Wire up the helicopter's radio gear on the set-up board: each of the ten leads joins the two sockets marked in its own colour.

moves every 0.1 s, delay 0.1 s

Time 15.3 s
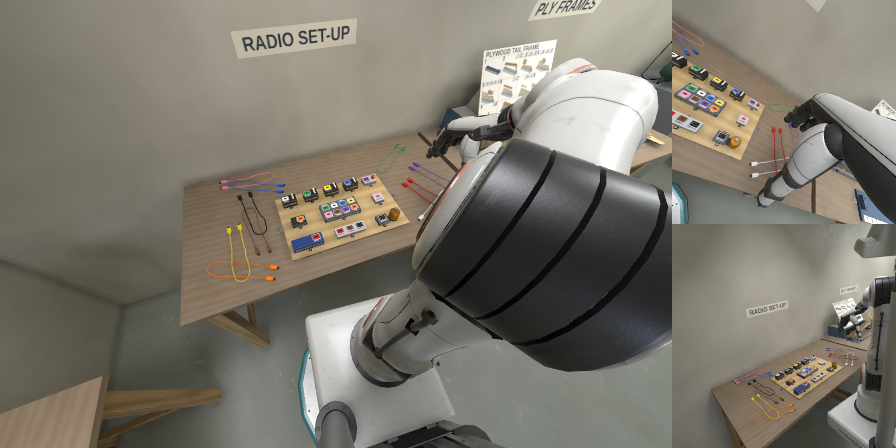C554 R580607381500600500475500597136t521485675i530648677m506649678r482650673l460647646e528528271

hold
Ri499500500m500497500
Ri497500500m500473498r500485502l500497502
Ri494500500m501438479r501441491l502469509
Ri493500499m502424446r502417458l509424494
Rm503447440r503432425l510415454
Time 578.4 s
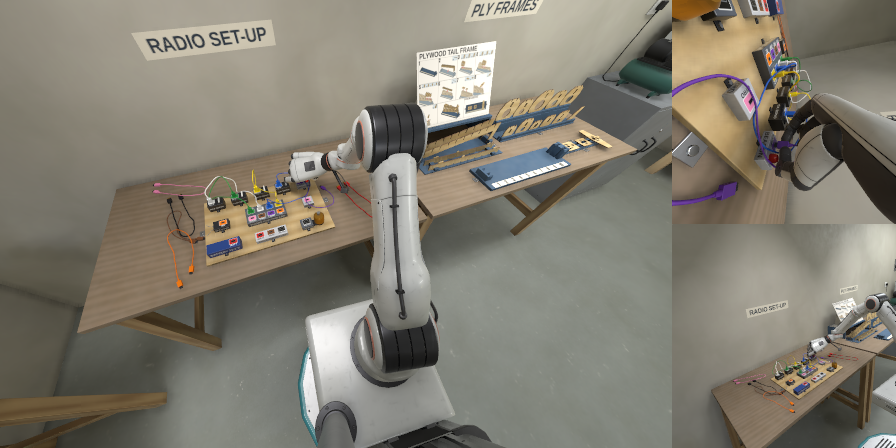C554 R459666436465571561408484465000t521554653i527581656m509564589r486561580l469559572e523554337

R502505498503499502500
R502506499500505505500
R502506499499502503500
R502507499500497499500
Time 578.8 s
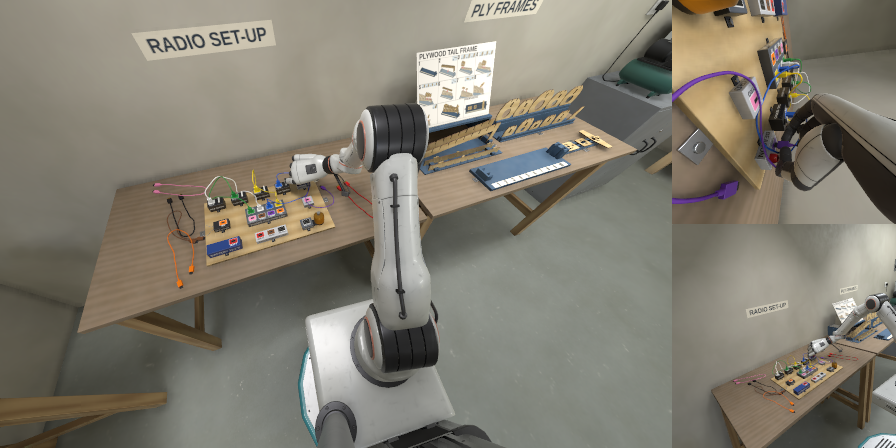C554 R459666436463568564408483464000t520554653i527582656m509564589r486561580l469559572e523554337

hold
R501507499499501500500
hold
hold
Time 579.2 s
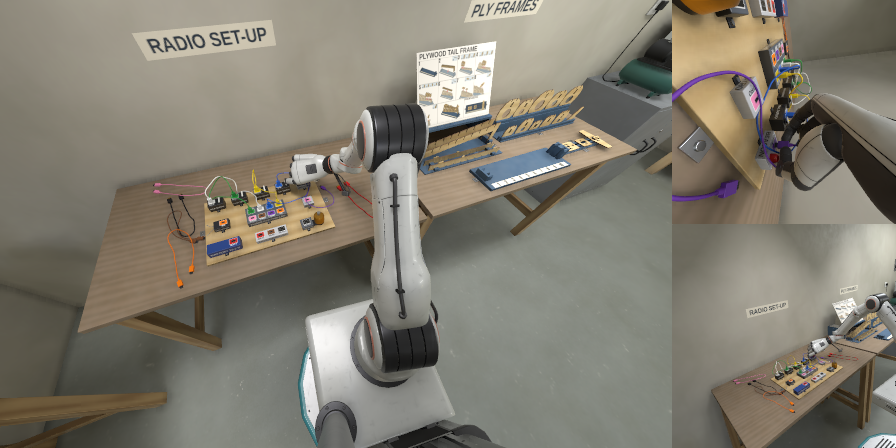C554 R459666436463568563408485463000t520554653i527582655m509564589r486561580l469559572e523554337

hold
R501505499499500500500
R501502499498500500500
R501501499498503500500
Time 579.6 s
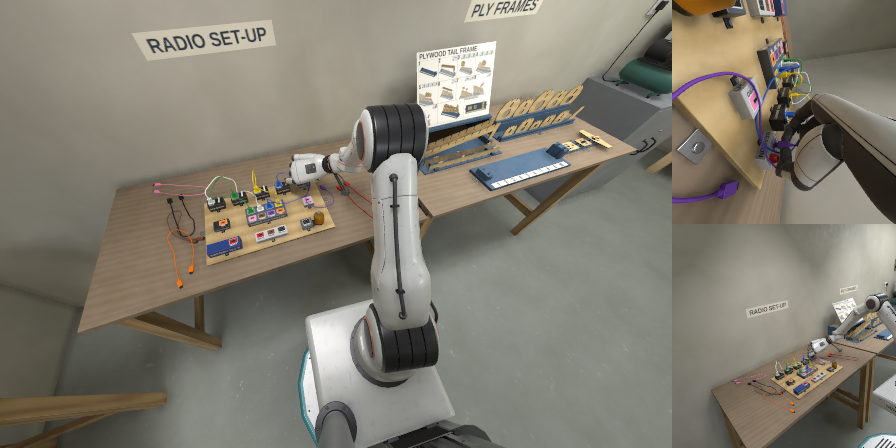C554 R459666436464569562408485463000t521554653i527581656m509564589r486561580l469559572e523554337

R500501499498504500500
R500501498499498500500
R500502499500493501500
R500503499500498501500
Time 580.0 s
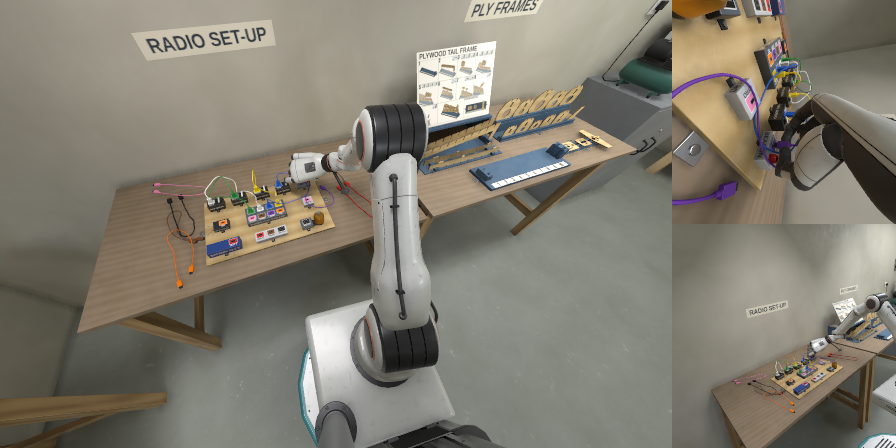C554 R459666436464571561408485463000t521553653i527581656m509564589r486561580l469559572e523554336

R500503498500505500500
R500504498500504500500
R501505498499499500500
R501506498
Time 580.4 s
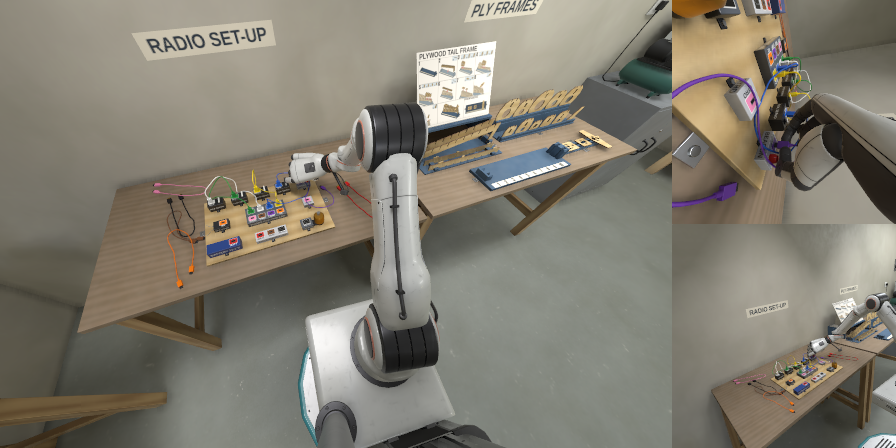C554 R459666436465571561408485465000t521553653i527581656m509564589r486561580l469559572e523553336

R501506499500499501500
hold
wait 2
R500502499
R500499499
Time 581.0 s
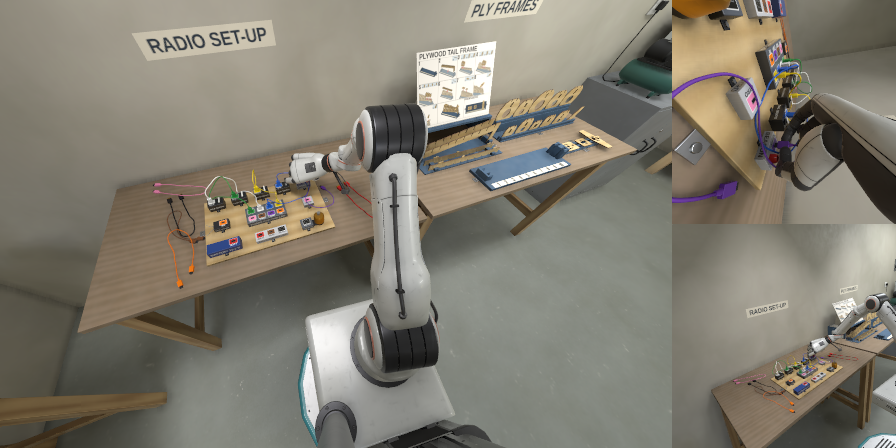C554 R459666436464571561408485463000t521554653i527581656m509564589r486561580l469559572e523554337

R500497499
R501496499
R501496499
hold
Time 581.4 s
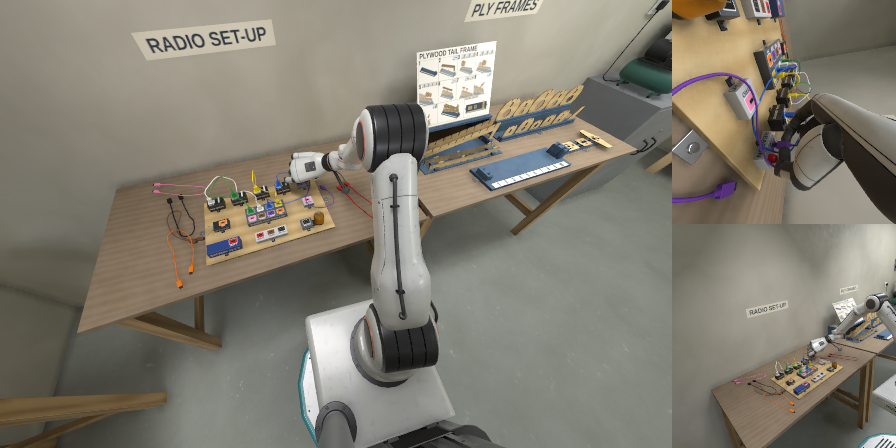C554 R459665436464571560408485463000t523553653i527581656m509564589r486561580l469559572e523553336

hold
hold
R500500500499503500500
R499501500498506500500
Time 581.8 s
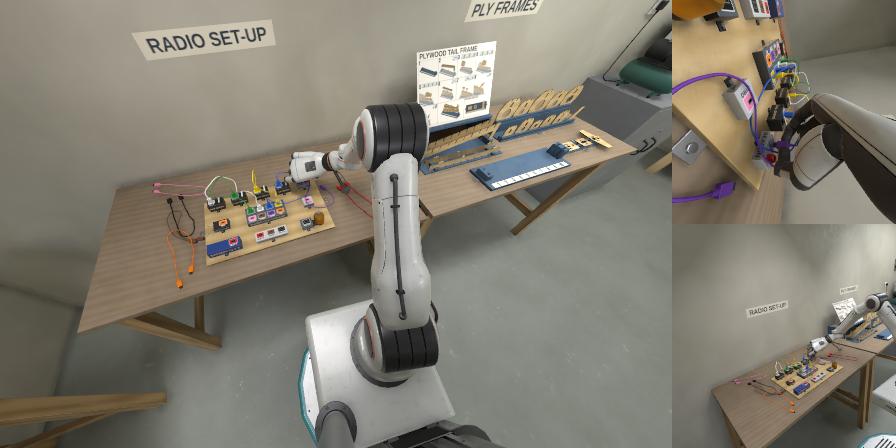C554 R459665436465571561408484465000t523553653i527581656m509564589r486561580l469559572e523553336

R499502499499507499500
R500502499500507499500
R500502499500507500500
R501503499500506500500
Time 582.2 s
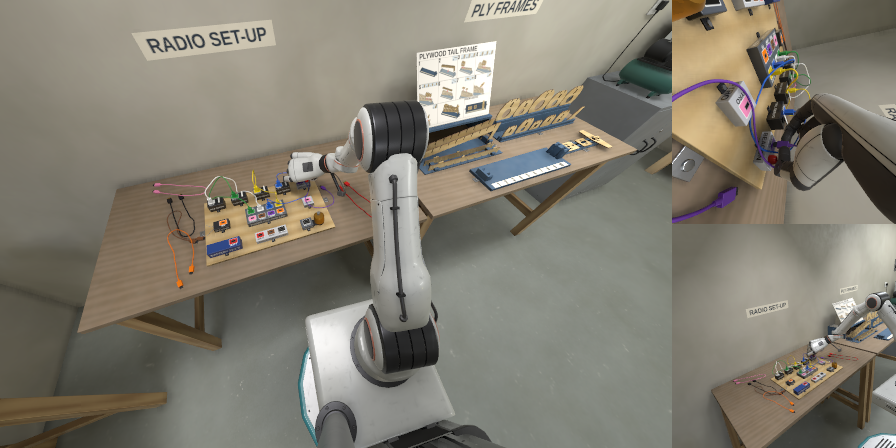C554 R459666437471572563405485474000t523553653i527581656m509564589r486561580l469559572e522552334

R501504499500501500500
R501505499500497500500
R502506499
R502506500499502501500
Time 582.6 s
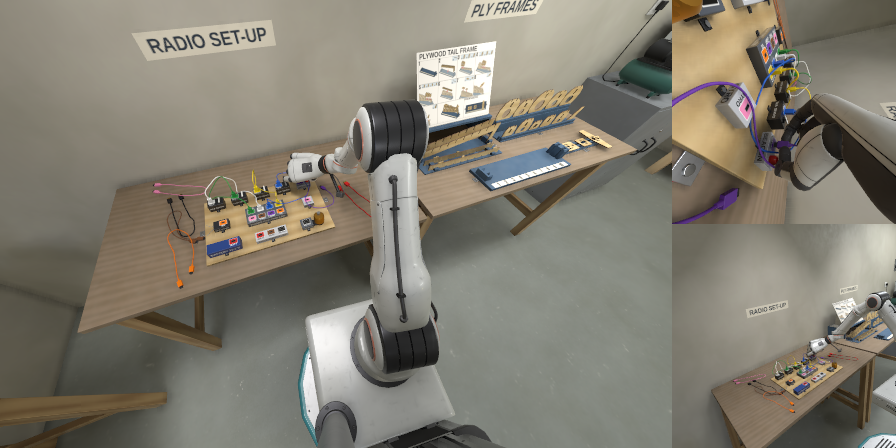C554 R459666437472572563404485475000t522554653i527582656m509564589r486561580l469559572e521551334

hold
hold
R501506499
hold
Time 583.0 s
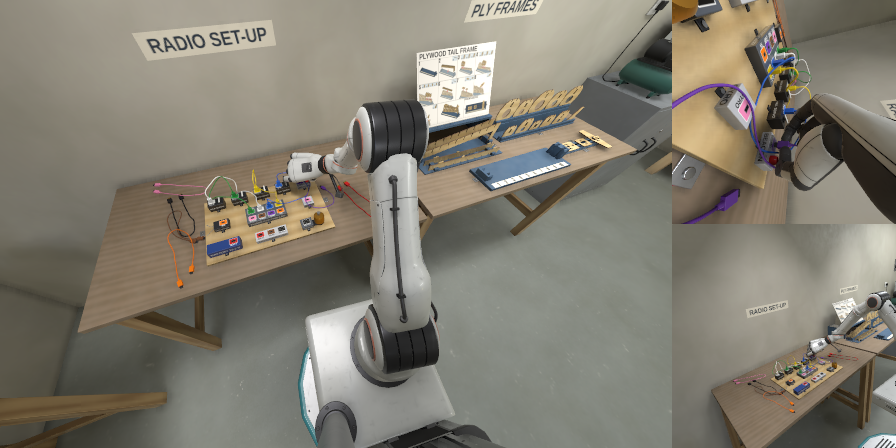C554 R459666437473573563404485477000t521554653i527582656m509564589r486561580l469559572e521551334

hold
R501504500500495501500
R502503500500490501500
R502503501500489501500
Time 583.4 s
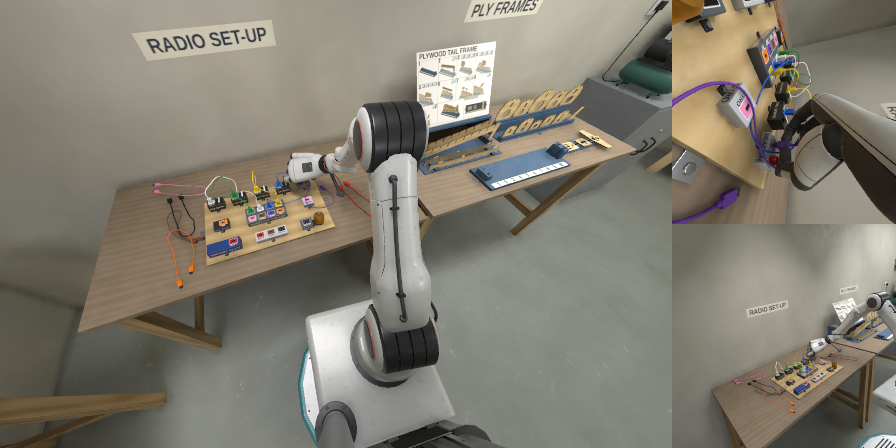C554 R459666436469573561406485470000t522554653i527582656m509564589r486561580l469559572e522552335

R501503501500489501500
R502504500500489501500
R502505500501490501500
R502505500501491501500
